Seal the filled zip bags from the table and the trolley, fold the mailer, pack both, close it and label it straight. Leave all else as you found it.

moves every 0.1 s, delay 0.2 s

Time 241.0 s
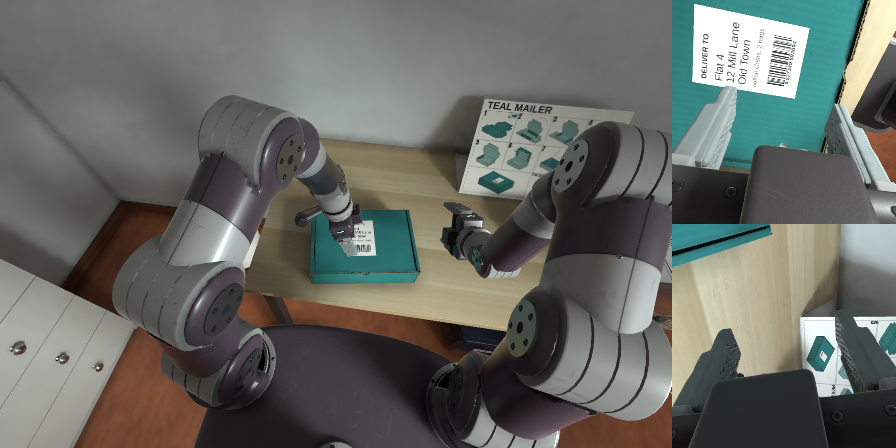C556 R571658357498565576499424565094e567553300 L504665352525597502503501400088e475554312

L460491499
L461493499
L461494498
L461493498500500501500
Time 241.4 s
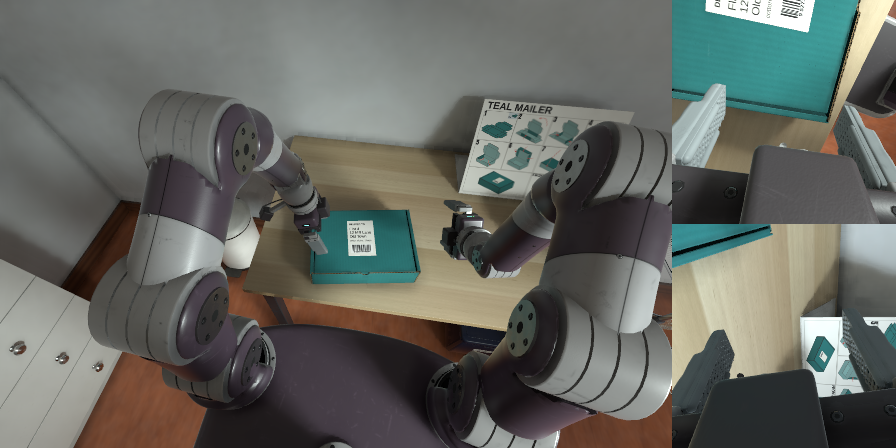C556 R571659357498565576499424565094e567553300 L487661352525597501503500400094e465551309

L464493498
L476496498
R500499499
hold
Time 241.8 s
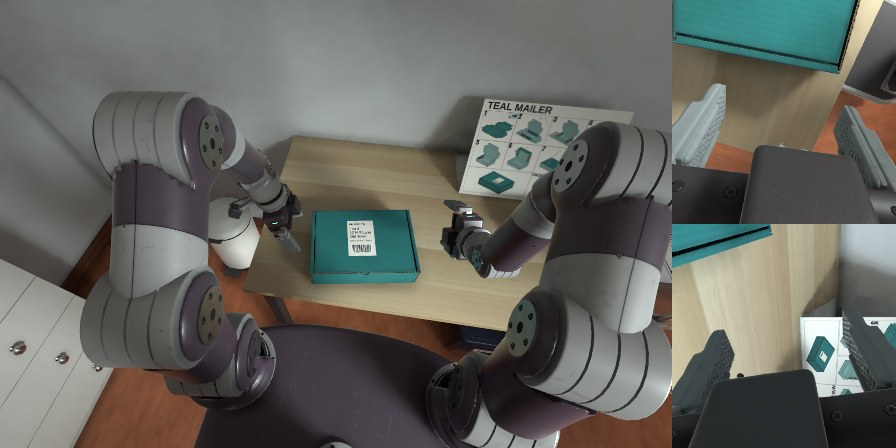C556 R571658357498565576499424564094e568553300 L473659351525597501503500400094e459549307

hold
hold
hold
R500499499
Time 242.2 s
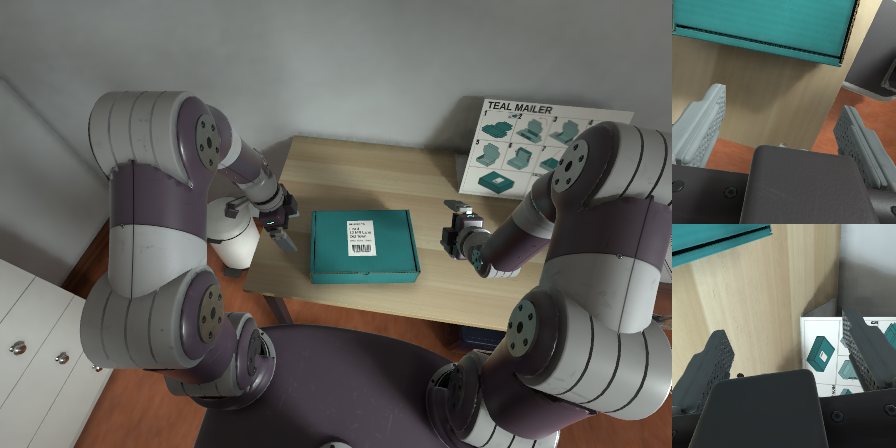C556 R571658357498565576499424565094e567553300 L472659351524597501503500400094e459549307

hold
hold
hold
R500499499
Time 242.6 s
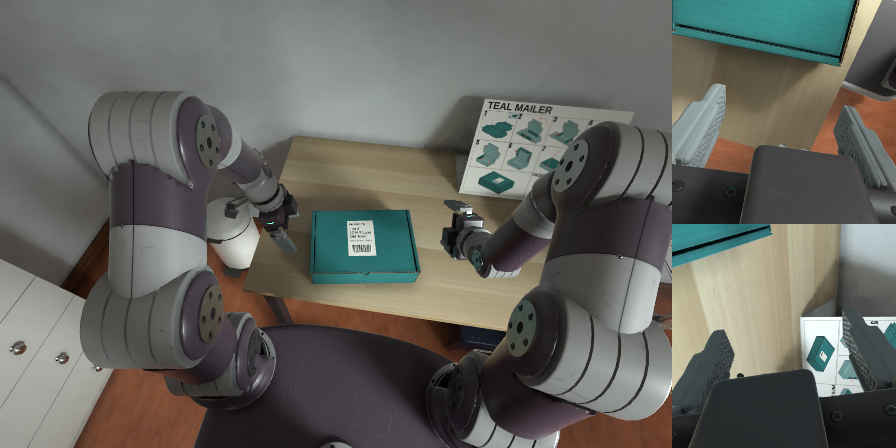C556 R571658357499565576499424565094e567553300 L472659351524597501503500400094e459549307

hold
hold
hold
hold
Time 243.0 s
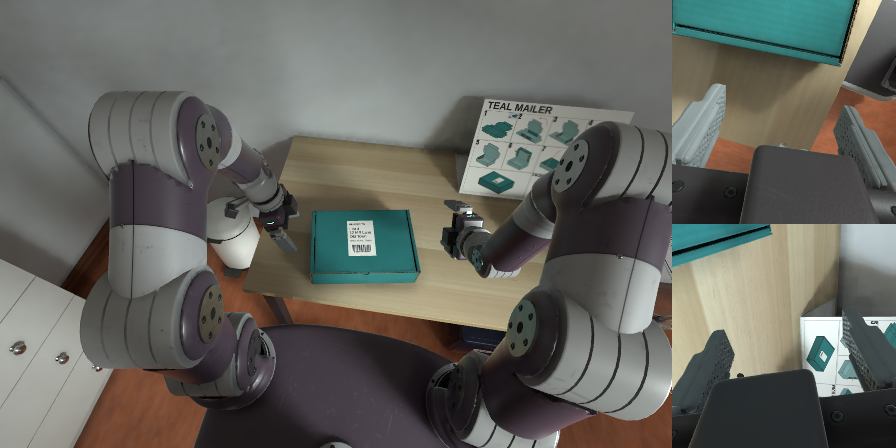C556 R571658357499565576499424565094e567553300 L472659351524597501503500400094e459549307

done
